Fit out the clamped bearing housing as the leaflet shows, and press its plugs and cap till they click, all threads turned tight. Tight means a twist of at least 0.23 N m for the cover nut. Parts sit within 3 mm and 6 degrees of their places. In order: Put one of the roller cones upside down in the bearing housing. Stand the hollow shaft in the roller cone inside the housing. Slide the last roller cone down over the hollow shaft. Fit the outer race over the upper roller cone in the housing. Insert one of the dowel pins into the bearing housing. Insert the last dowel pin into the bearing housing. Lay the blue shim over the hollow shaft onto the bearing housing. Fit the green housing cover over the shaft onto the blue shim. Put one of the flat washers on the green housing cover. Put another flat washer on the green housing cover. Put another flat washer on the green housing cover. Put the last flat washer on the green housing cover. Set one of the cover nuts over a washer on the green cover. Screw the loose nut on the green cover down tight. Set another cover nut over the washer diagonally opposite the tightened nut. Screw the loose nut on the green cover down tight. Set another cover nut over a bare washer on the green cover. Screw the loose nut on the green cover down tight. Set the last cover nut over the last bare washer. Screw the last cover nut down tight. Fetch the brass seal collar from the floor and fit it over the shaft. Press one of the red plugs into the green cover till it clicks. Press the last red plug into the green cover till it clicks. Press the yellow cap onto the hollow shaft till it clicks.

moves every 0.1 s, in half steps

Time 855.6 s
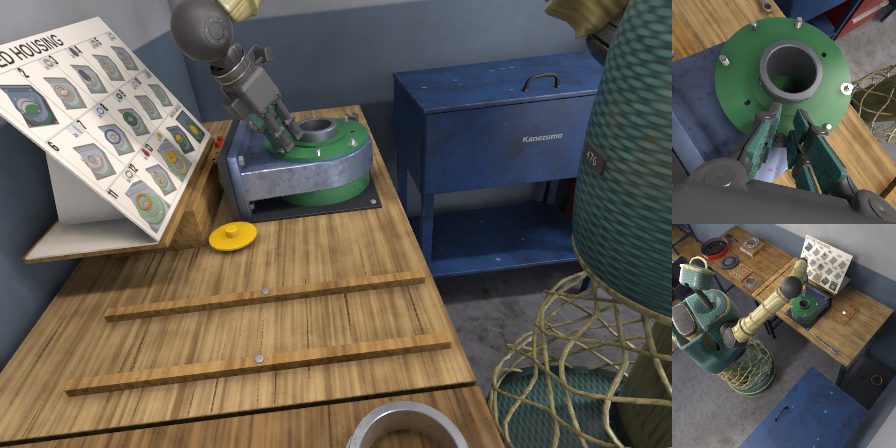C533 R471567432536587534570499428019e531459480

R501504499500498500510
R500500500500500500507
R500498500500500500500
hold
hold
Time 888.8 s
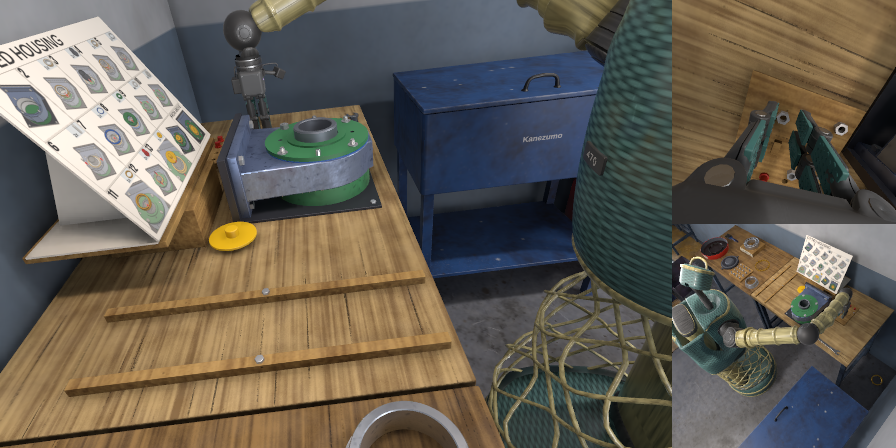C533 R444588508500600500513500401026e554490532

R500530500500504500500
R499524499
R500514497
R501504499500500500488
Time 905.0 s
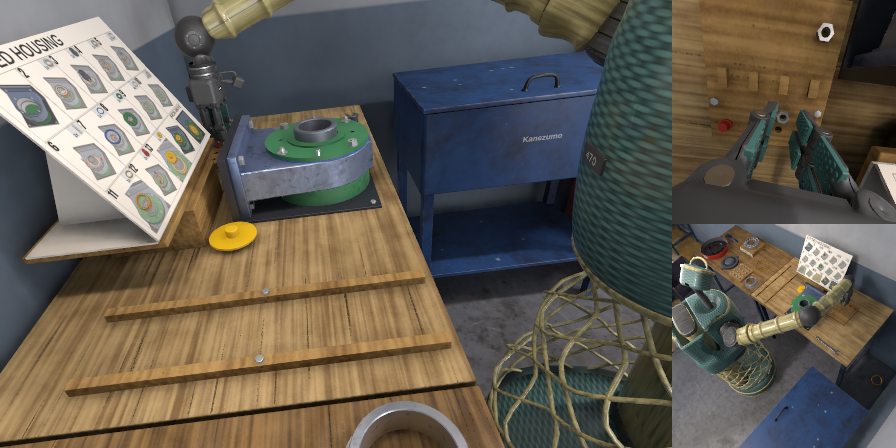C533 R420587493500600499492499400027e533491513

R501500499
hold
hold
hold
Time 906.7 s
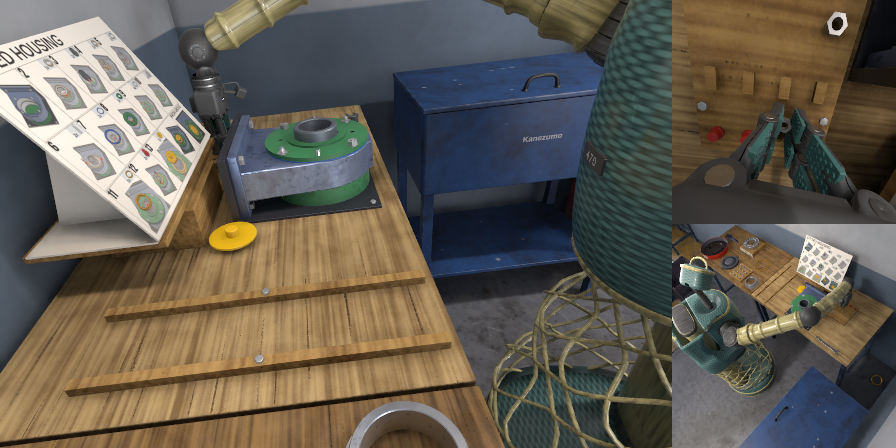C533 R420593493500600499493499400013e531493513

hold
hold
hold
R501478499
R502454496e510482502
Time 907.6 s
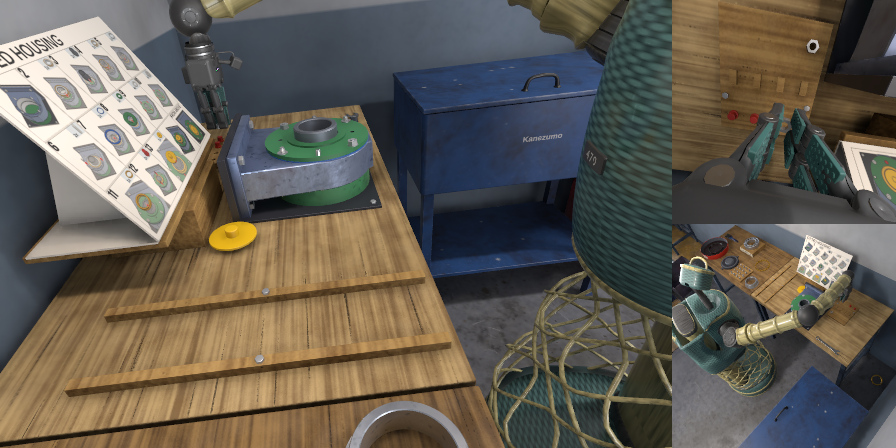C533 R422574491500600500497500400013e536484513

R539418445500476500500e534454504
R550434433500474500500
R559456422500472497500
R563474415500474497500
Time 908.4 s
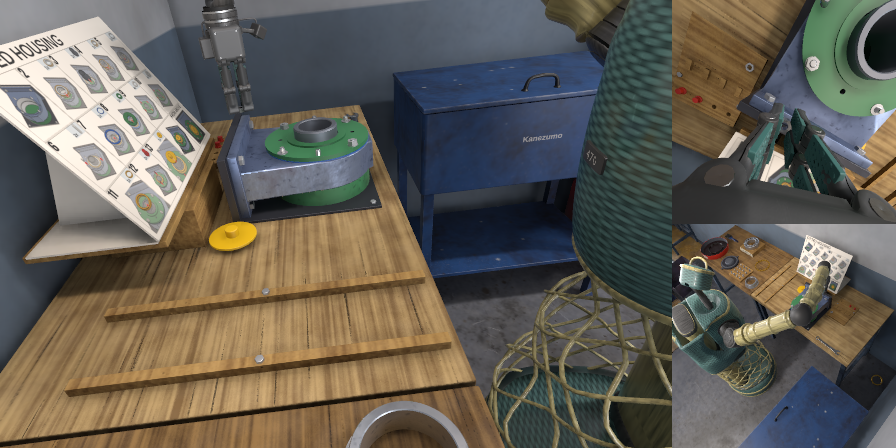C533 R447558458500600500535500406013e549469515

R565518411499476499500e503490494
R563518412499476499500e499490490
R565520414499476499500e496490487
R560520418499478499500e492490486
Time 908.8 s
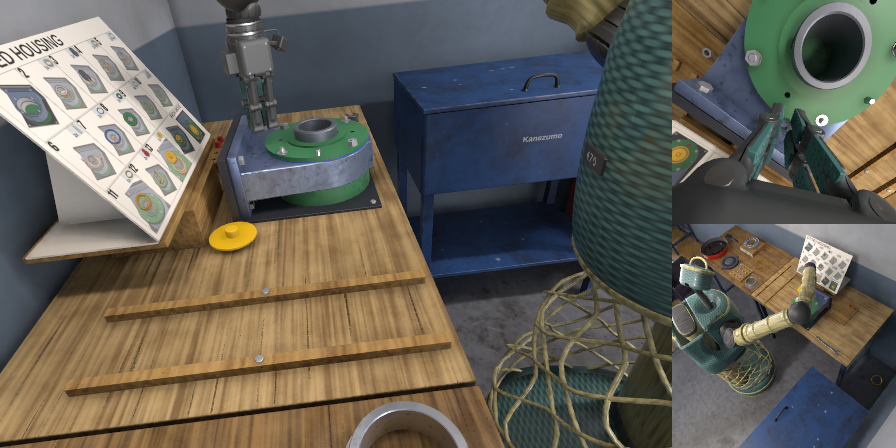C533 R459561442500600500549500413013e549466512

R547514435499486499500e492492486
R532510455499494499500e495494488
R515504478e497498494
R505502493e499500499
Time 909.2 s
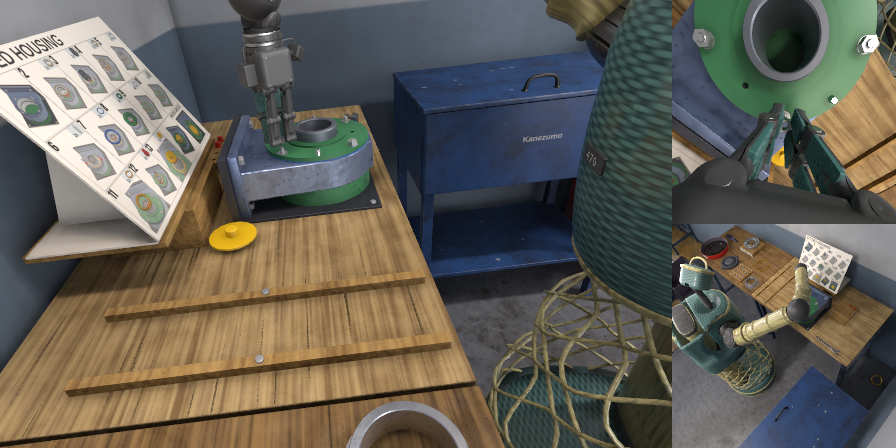C533 R469564429500600500557500418013e548465510

R500500500500500500500e500502503
hold
hold
R500506500
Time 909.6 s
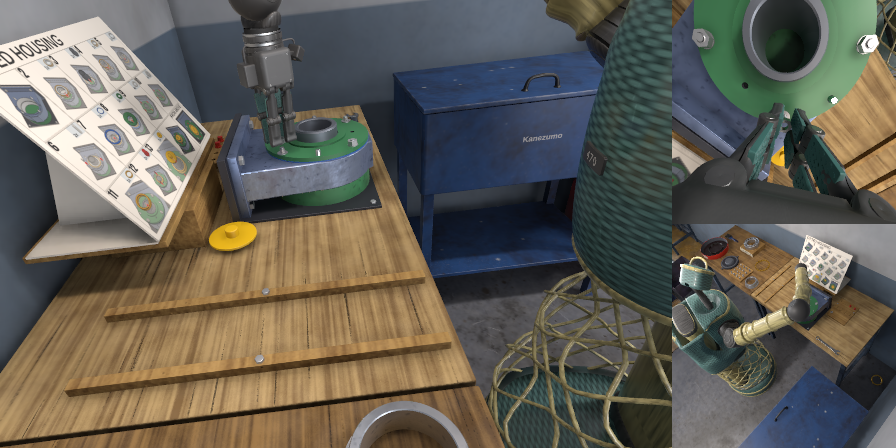C533 R469564429500600500557499418013e548465510

R500514500
R500516500
R500514500
R500510500
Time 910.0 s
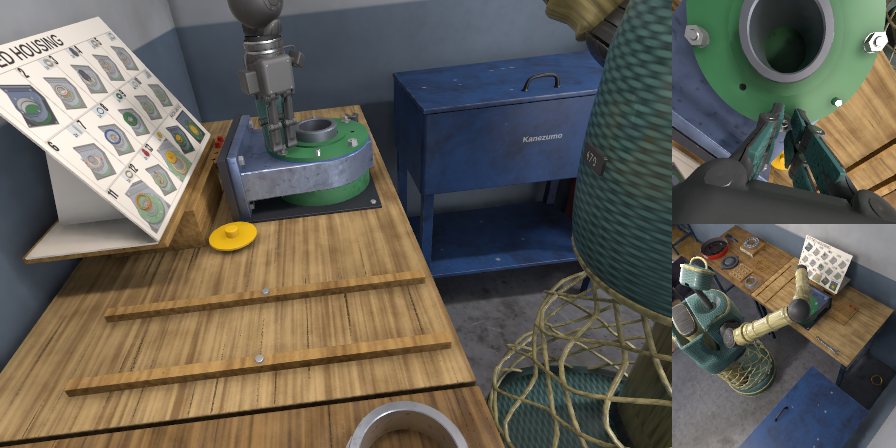C533 R469567429500600500557499418013e547466510

R501508499
R500506497500508500500
R500506497500518500500
R499506499500532500500e500492492
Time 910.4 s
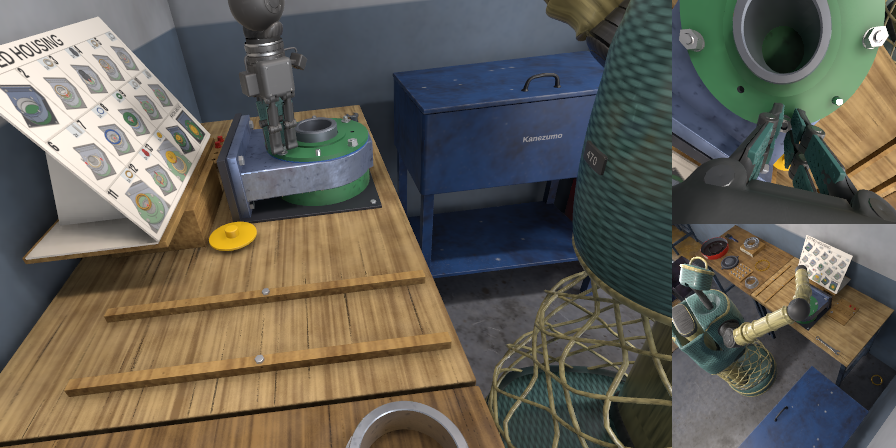C533 R469568430500600500551500414013e547465509

R499506499500546500500
R499506499500562500500e502478482
R499506499500576500500
R499506499499582501500e507466472
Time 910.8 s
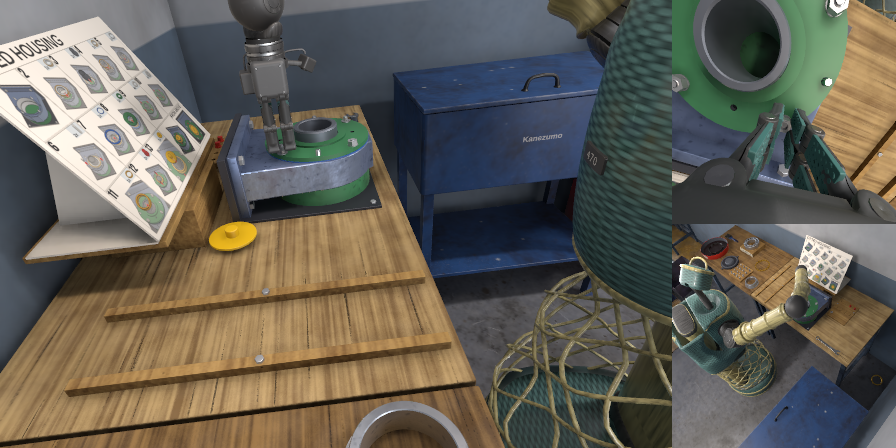C533 R469568430500600500510499400013e547460505

R500506497499580501500
R499506499500568500500e504472472
R499504499500556500500
R499504499500540500500
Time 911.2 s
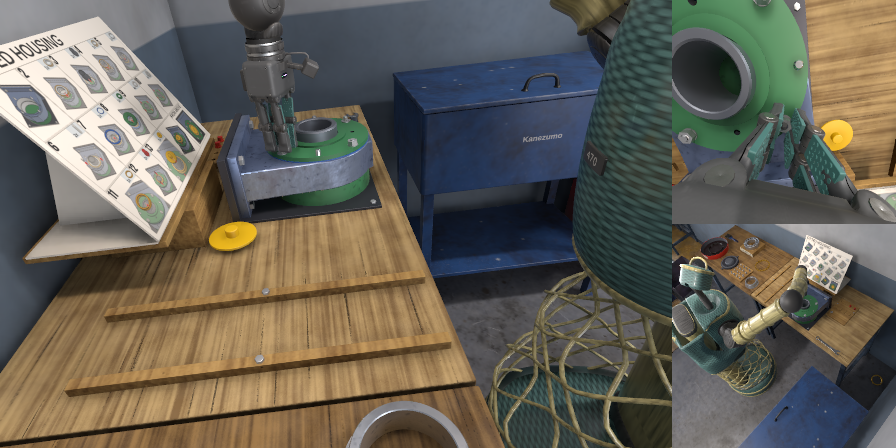C533 R469568430500600499460499408013e549454499

R499504499500524500511
R499504499500512500500
hold
R501500499
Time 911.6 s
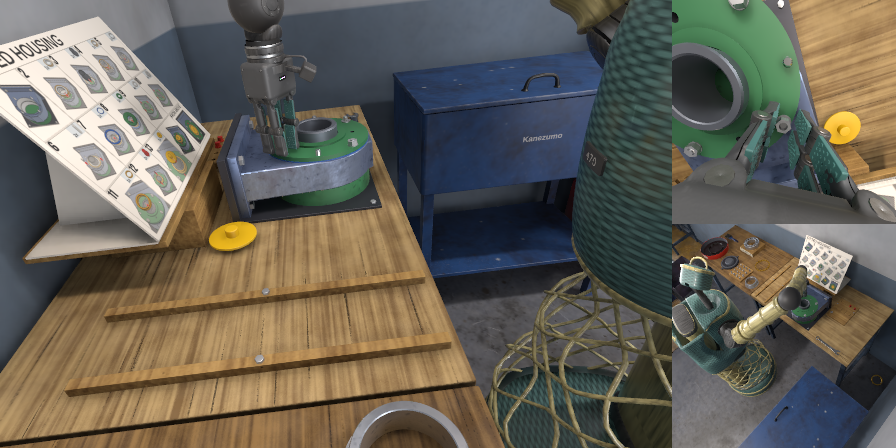C533 R468569429500600500450500414024e549452497

R500500500e500504506
R491500505e495508507
R483502511e493508504
R480504510e490508501
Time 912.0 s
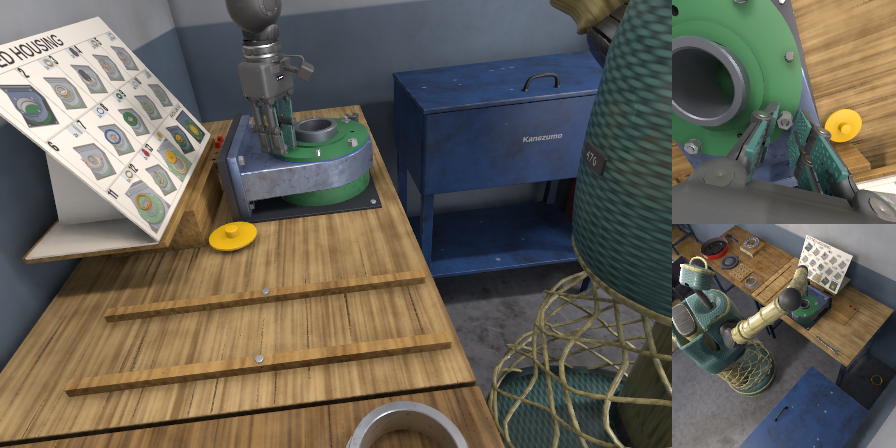C533 R467569431500600499450499414024e548453498

R481504509e490508498
R482500501e489506494
R491500490e491502490
R531498469e506486489
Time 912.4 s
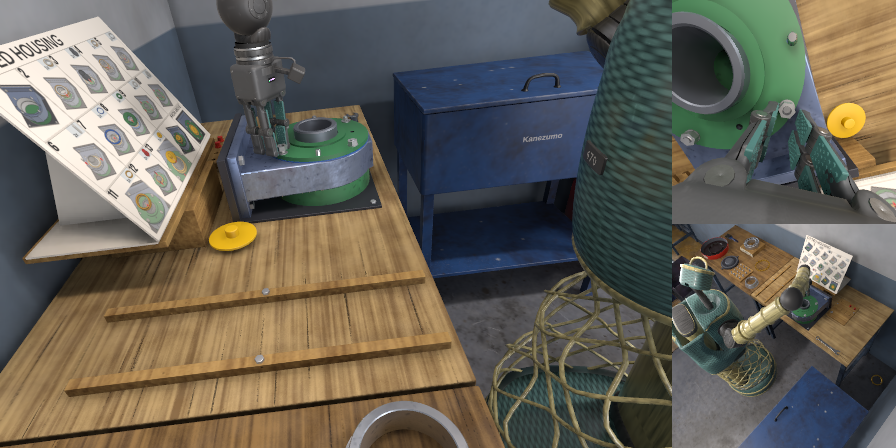C533 R464569432500600500450500414025e546454497

R567498452e520474490
R561498471e524478500
R528498504e519494515
R472500537e500516521
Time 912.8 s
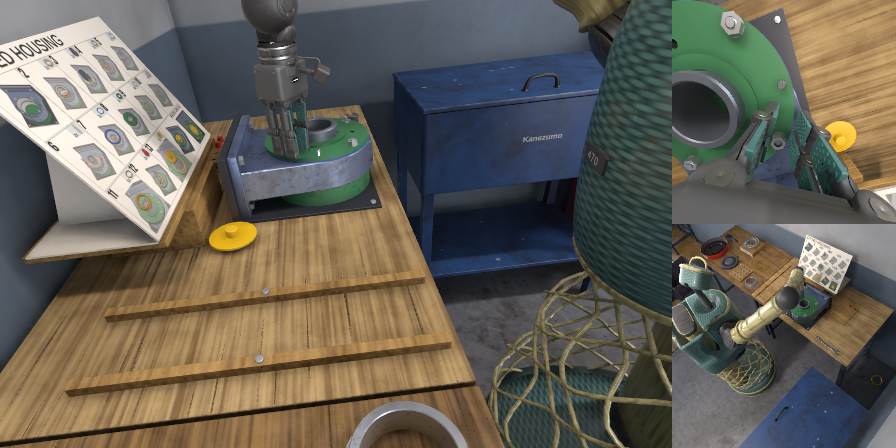C533 R474569427499600500450500413024e551450497

R433502548e481530515
R439502526e473522497
R473500492e479506484
R530496462e501484480
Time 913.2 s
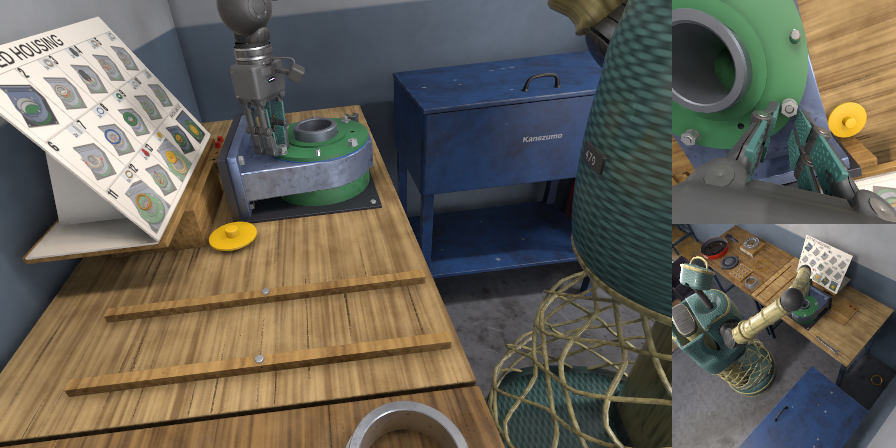C533 R463570432501600499450499414024e546455498

R569498451e521470484
R562496470e524476497
R528498504500500500500e518494514
R472500537e499516520
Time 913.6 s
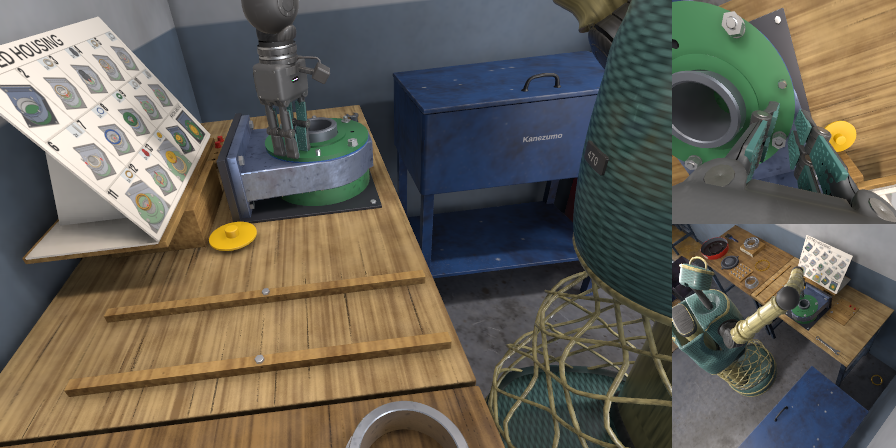C533 R474569427499600500450500413024e551450497

R433502548e481530515
R438502527e475524499
R473502492e481506485
R530498462e501484483
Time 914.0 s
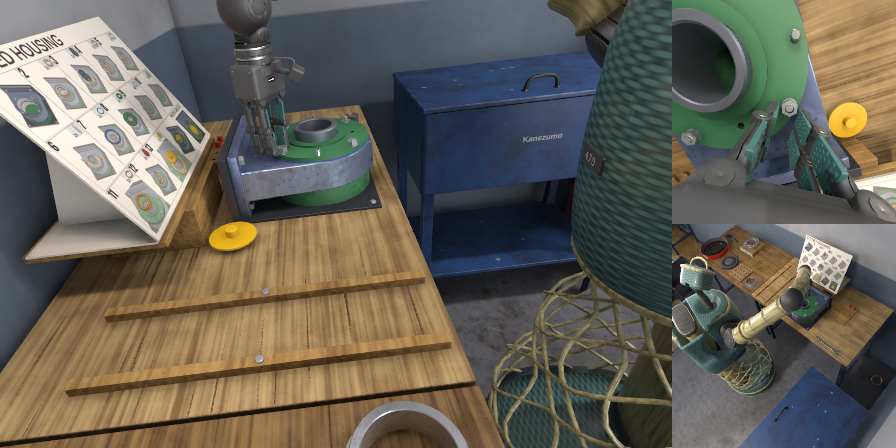C533 R463570432501600500450500413024e546455497

R569496451e520470487
R562496470e526476498
R528498504e518494514
R472500537e499516520
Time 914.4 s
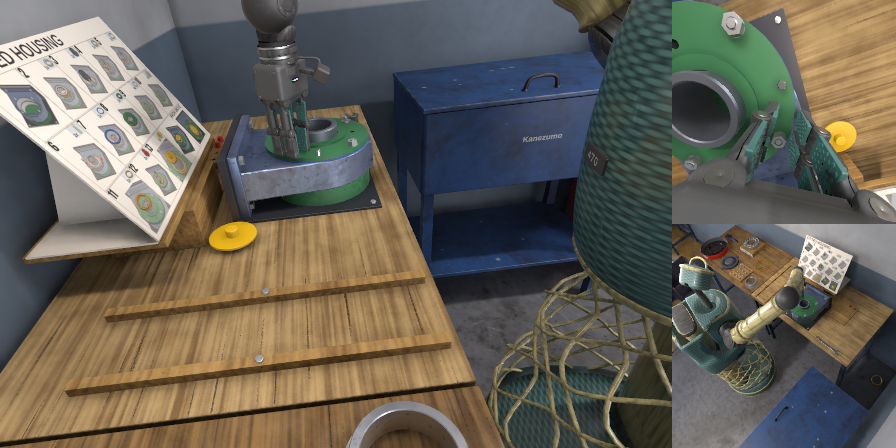C533 R474569427499600500450500413024e551450497

R433502548e480530513
R438502527e475522499
R473502492e481506485
R530498462e501484480
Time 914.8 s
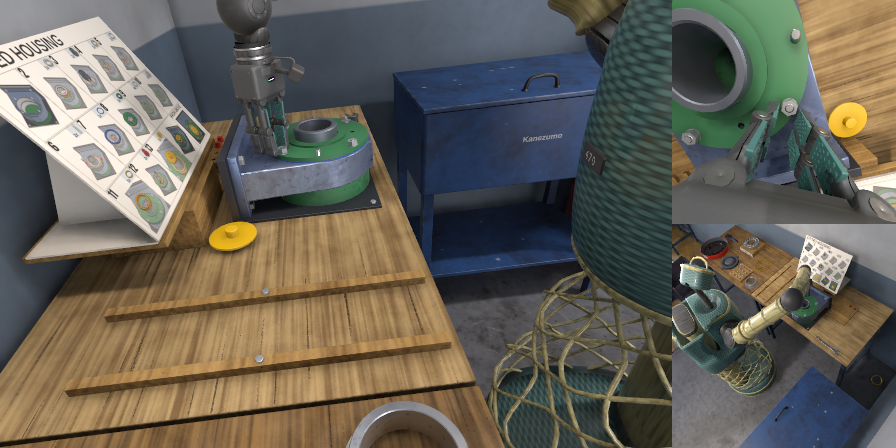C533 R463570432500600499450500413024e546455497

R570498452e520470487
R564496469e524476500
R527498505e518496514
R472500537e501516518
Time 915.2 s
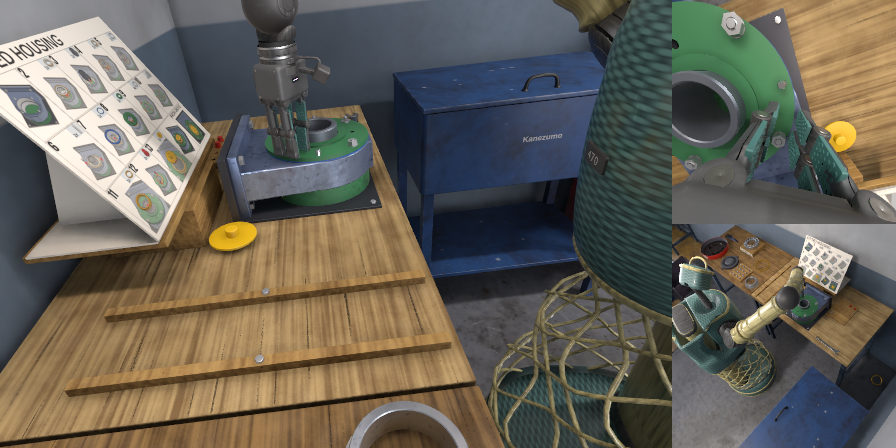C533 R474569427499600500450500413024e551450497

R433502548e481530515
R439502526e473524500
R472502493
R528498463
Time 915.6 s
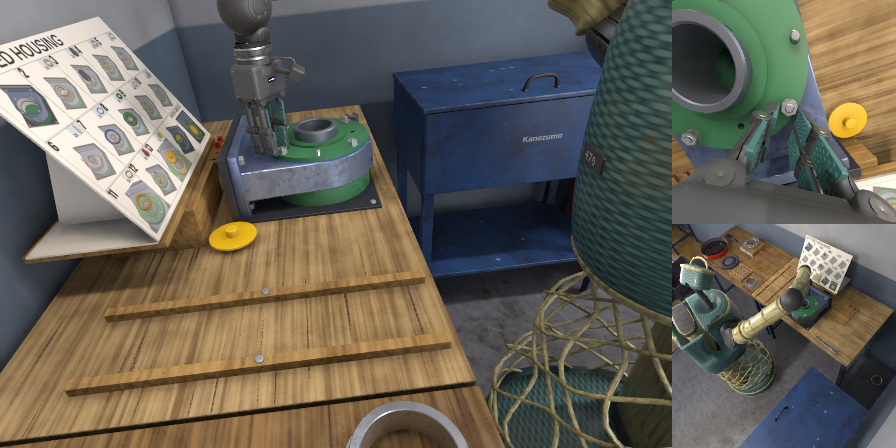C533 R463570432501600499450500413024e546455497

R569496451e520470487
R564496469e524478500
R534498501e519494515
R476496533e502516520
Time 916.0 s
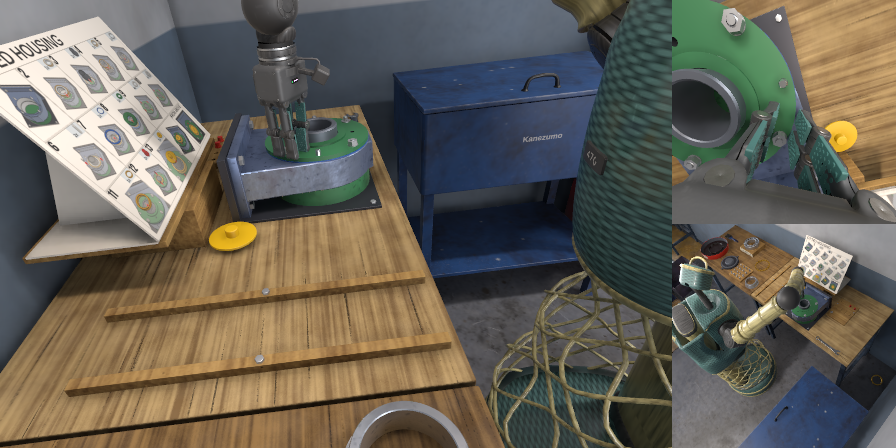C533 R474569427499600500450500413024e551450497

R434500547e481530515
R442504534e479522503
R470502511e487508495
hold
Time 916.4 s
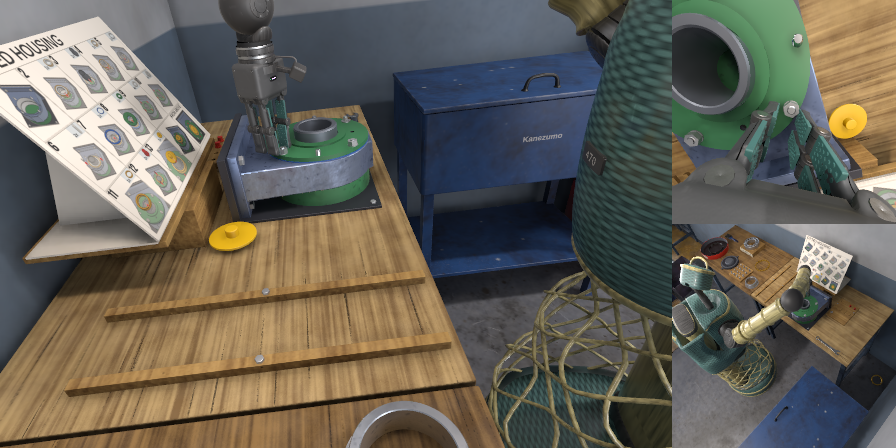C533 R464569433501600499450499413024e547455499

R500498494
R499498496
hold
R499500499
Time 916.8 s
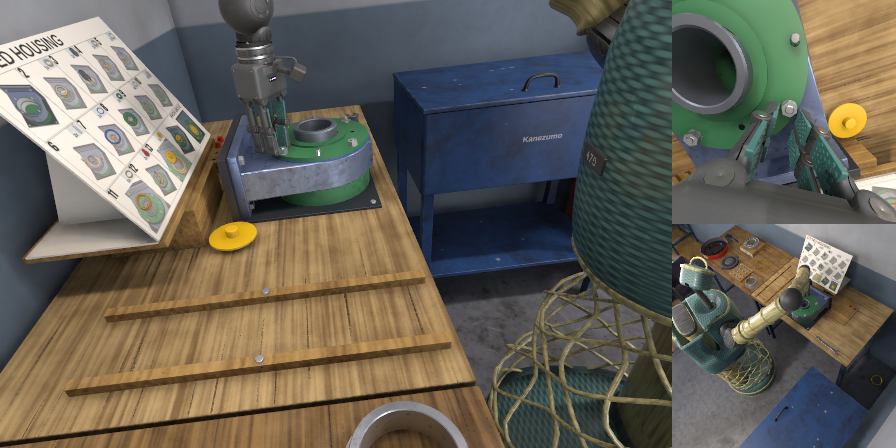C533 R464569432500600500450500414024e547454498

hold
R510500493
R529498484
R532498482
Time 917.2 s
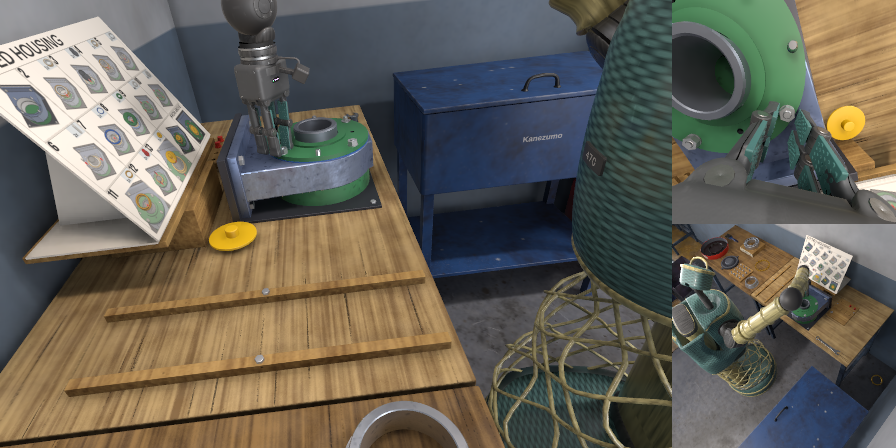C533 R466569431500600500450500414024e548453497

R517498489
R503500497500500500476
hold
hold
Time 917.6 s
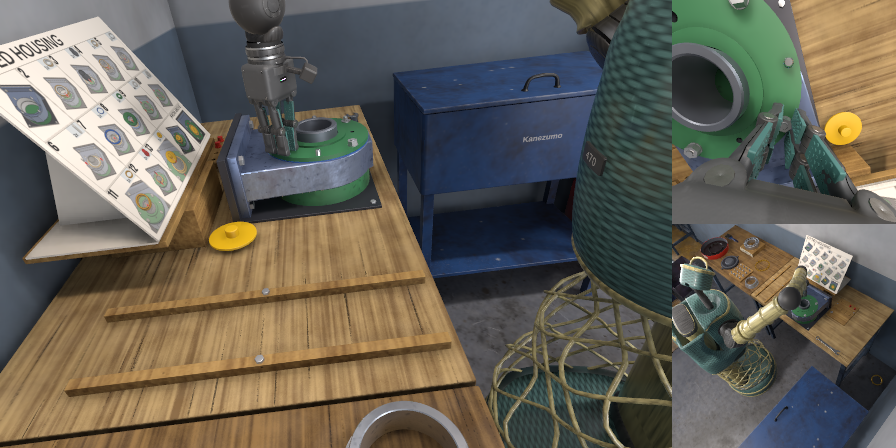C533 R469569430500600500450500414013e549452497

hold
hold
hold
R499498499500516500500e499496496
R499498499500530500500
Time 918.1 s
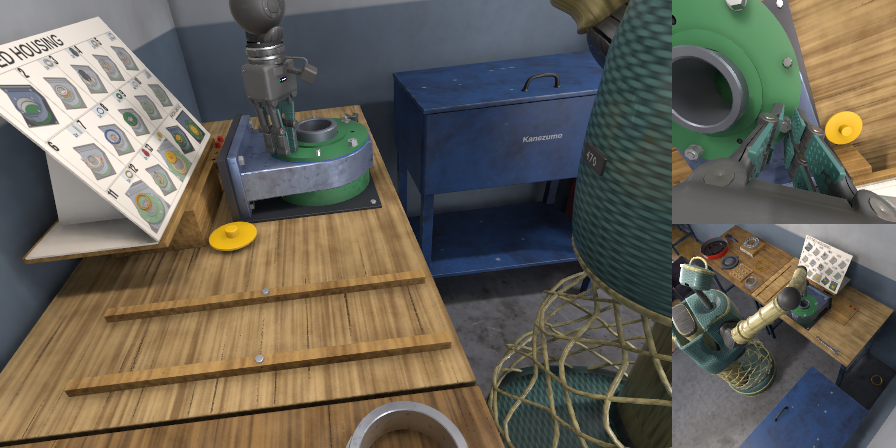C533 R469569430500600500446500416013e549452496

R499498499500536500500
R499498499500536500500
R499498499500530500500e503488486
R499498499500522500500
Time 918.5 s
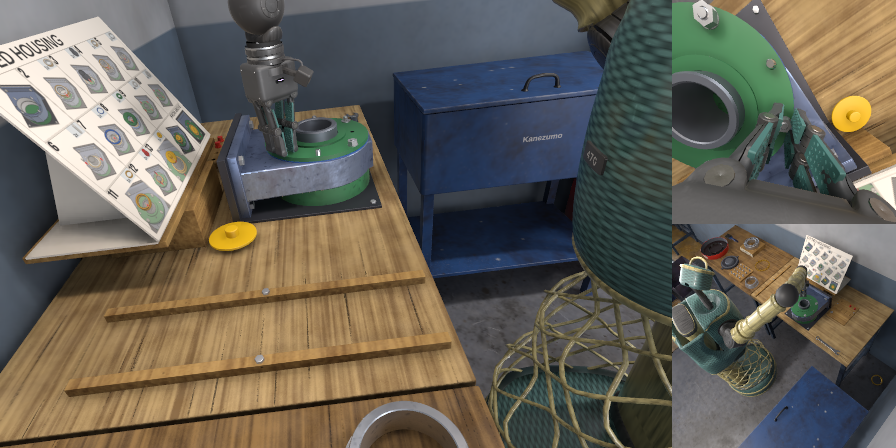C533 R469569430501600500428500431013e549449493

R499498499501516501500
R500500500500496500500
hold
hold
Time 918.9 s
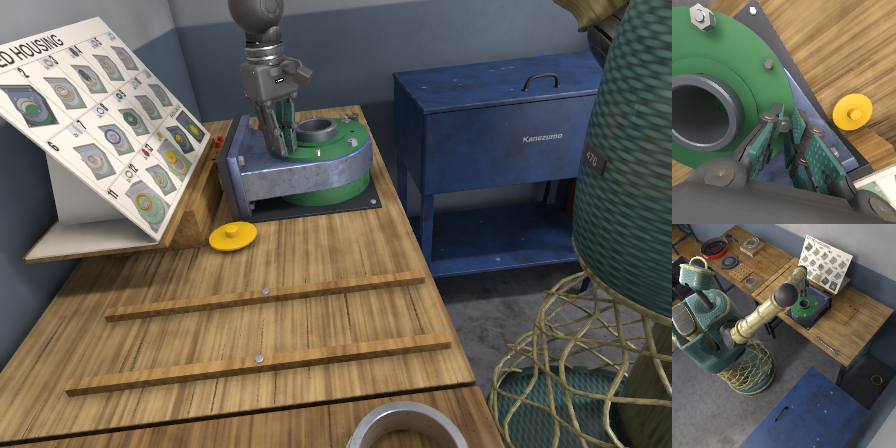C533 R469569430501600500427500432013e549448493

hold
hold
R500500500500512500500
R500500500500522500500
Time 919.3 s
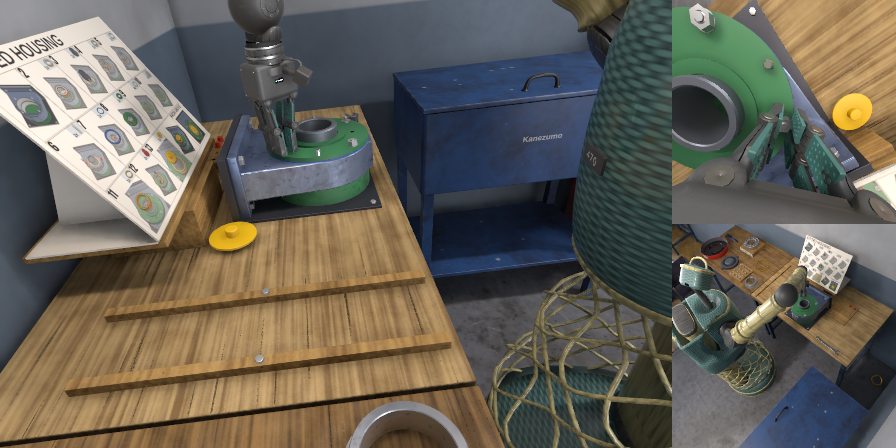C533 R469569430501600500427500432013e549448492

R500500500500518500500
hold
hold
R500500500501504501512
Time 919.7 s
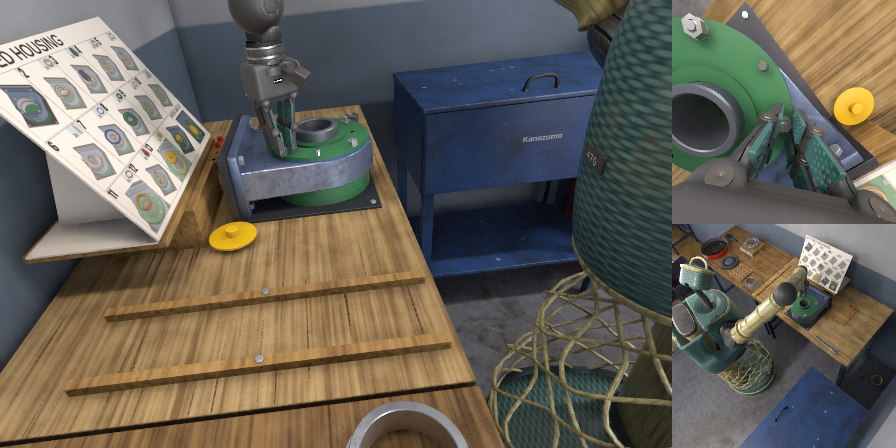C533 R469569430501600499421500438014e550447491

hold
hold
hold
hold
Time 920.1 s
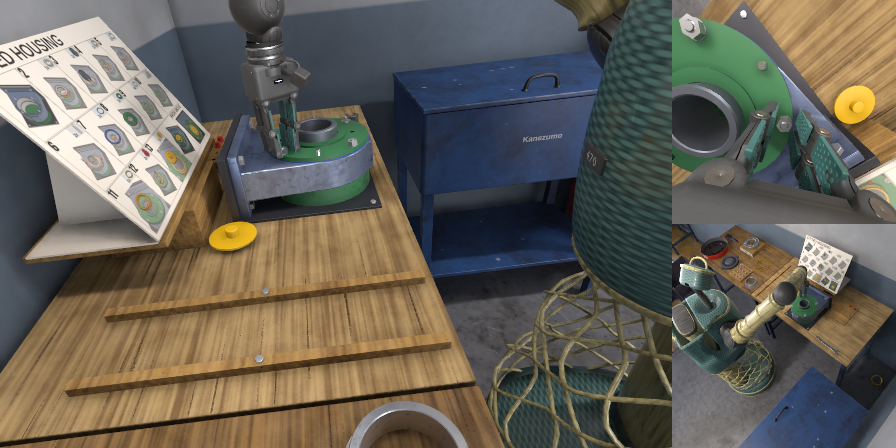C533 R469569430500600500420500440026e550447490

hold
R500484500e505502509
R498468507500498500503
R496462520500488500500
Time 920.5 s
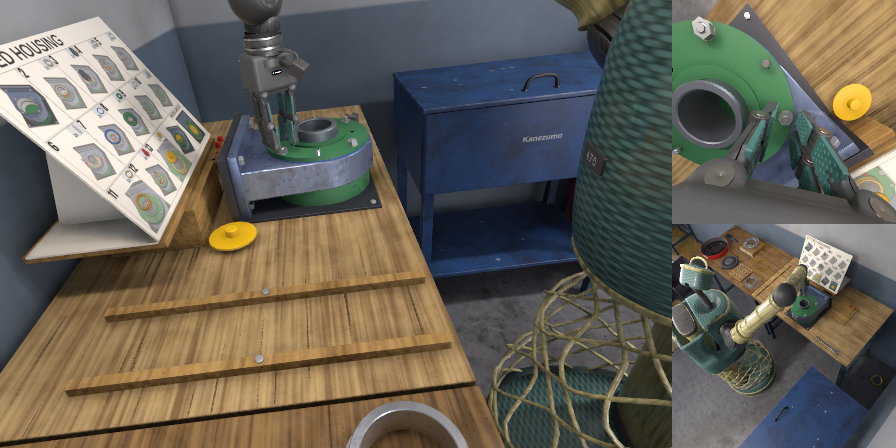C533 R468566430500600500421500439027e551446492

R492464532500476500500
R485466549501460499500
R482466566501446499500e518536564
R475470585500432500500e522550580
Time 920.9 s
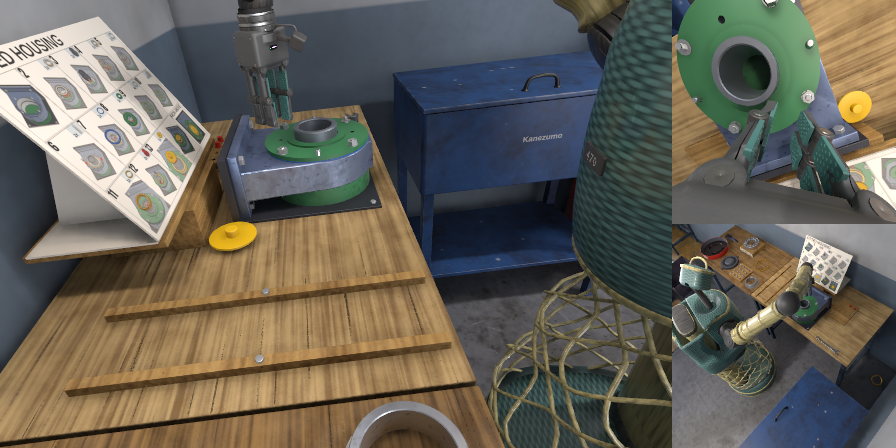C533 R465557443500600500446500416029e556450502

R470478603500424500500e522556583
R470492612500422500500e519560577
R468510610501424499500e513564567
R470530606503426500500e507566558
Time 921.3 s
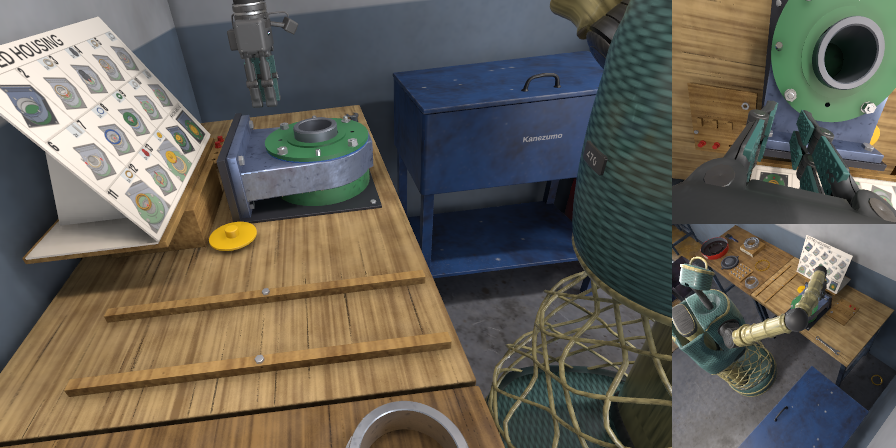C533 R458557467500600500501500400029e560464519

R470550598501428501500e501566551
R475570585500432500500e494568544
R479586571500436500500e490566536
R484592550501450501500e488558525
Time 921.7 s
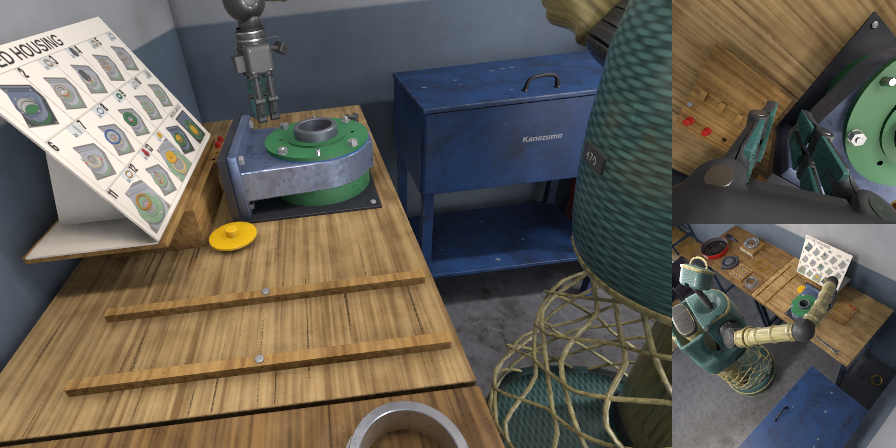C533 R453573485501600499548499413029e559478529

R489590535501462501500e485548516
R493570520501480501500e487534509
R497546508501494501500
R500522503
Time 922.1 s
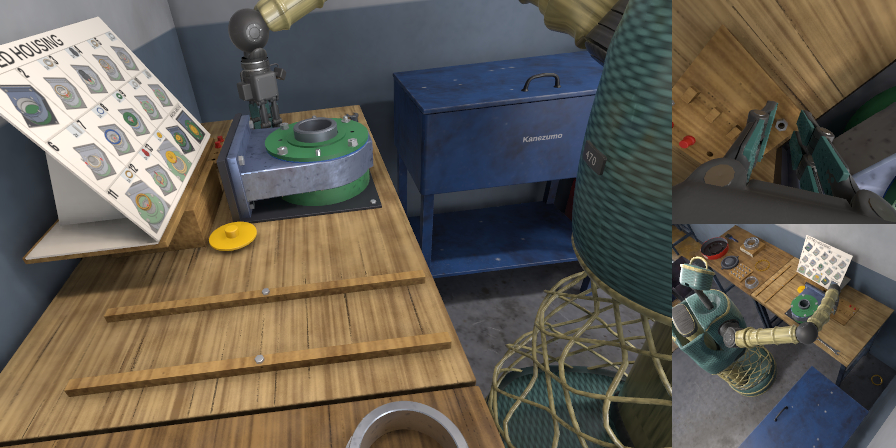C533 R451586489500600499559499419029e556486532

hold
hold
R500478497500500500494
R499452496497500503500
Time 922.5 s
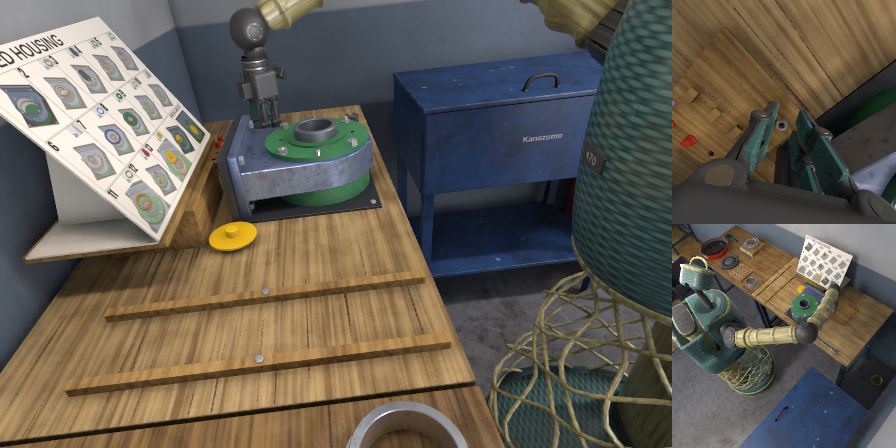C533 R452586489500600499559499419026e556486532

R496420493488502516500e547490525
R492402491479504530500e574502546
R490422493474504537500e580522554
R486456491471504540500
